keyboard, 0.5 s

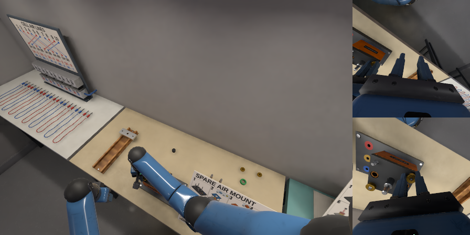R -159 830 335, 0 100 -1, -99 0 -11, 23. L -308 764 220, 1 98 18, -100 1 0, 34. Base. Camera 1765, 0 74 67, 100 0 0

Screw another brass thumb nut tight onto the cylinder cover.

R> e56 x10
